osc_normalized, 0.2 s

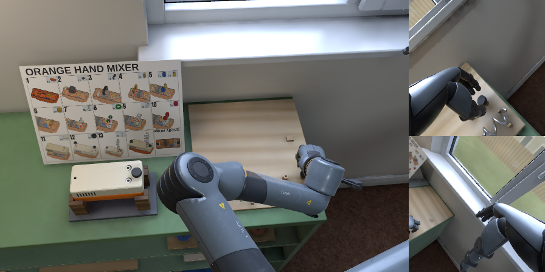R 421 -331 405, 0 0 -100, 100 0 0, 96, tips 17 -13 122, 29 106 123, 6 107 125, -18 107 121. L 419 -119 61, 3 -2 -100, -87 50 -4, 35, tips 17 -21 124, 26 -73 125, 6 -73 124, -13 -40 66. Camera 104 381 1011, 48 -24 -84, -41 -91 4

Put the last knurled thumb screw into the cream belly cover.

[0.000, 0.000, 0.000, 0.000, 0.000, 0.000, -1.00, 0.000, 0.000, 0.000, 0.000, 0.000, 0.000, 0.000, 0.000, 0.000, 0.000, 0.000, 0.000, 0.003, -0.002, -0.069, 0.000, 0.000, 0.000, 0.27, 0.000, 0.000, 0.000, 0.000, 0.000, 0.000, 0.000, 0.000, 0.000, 0.000, 0.000, 0.000]
